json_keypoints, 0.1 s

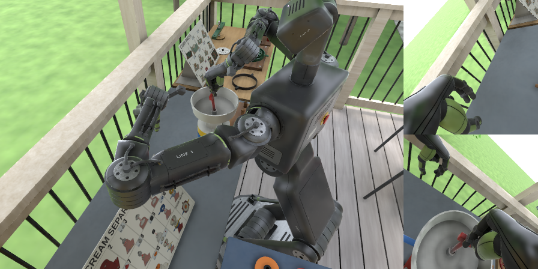R 332 10 365, 1 1 -100, 95 32 1, 0, tips 10 59 113, 20 40 122, 6 46 67, -10 42 59, -21 41 53. L 423 257 311, -1 0 -100, -98 18 1, 33, tips 15 -22 124, 23 -70 125, 6 -71 125, -10 -40 66, -21 -39 60. Base. Camera -175 636 964, 47 -51 -72, -74 -67 -1
{"right": {"points": [331.0, 9.7, 485.1, 322.6, 7.1, 365.0, 341.5, 13.6, 365.2], "thumb": [10.2, 59.1, 113.0], "index": [19.9, 39.9, 121.6], "middle": [6.3, 46.2, 67.3], "ring": [-9.7, 41.8, 59.3], "little": [-21.4, 40.6, 53.4]}, "left": {"points": [424.2, 257.8, 430.7, 396.8, 262.4, 310.9, 449.4, 252.6, 310.5], "thumb": [14.8, -22.3, 124.3], "index": [23.4, -70.4, 124.9], "middle": [6.0, -71.1, 125.2], "ring": [-10.0, -40.0, 65.8], "little": [-21.0, -38.7, 60.0]}, "base": [0.0, 0.0, 0.000]}

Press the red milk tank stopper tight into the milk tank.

{"right": {"points": [331.1, 9.2, 482.5, 321.9, 6.1, 362.4, 340.8, 12.6, 362.5], "thumb": [18.2, 80.8, 98.9], "index": [28.7, 8.5, 93.4], "middle": [6.3, 44.8, 66.8], "ring": [-9.8, 41.7, 59.5], "little": [-21.5, 40.5, 54.2]}, "left": {"points": [424.4, 257.4, 430.7, 397.0, 262.2, 311.0, 449.7, 252.3, 310.5], "thumb": [14.9, -22.3, 124.4], "index": [23.5, -70.4, 125.0], "middle": [5.9, -71.9, 125.1], "ring": [-10.0, -40.2, 64.9], "little": [-20.7, -38.6, 60.1]}, "base": [0.2, 0.0, 0.000]}
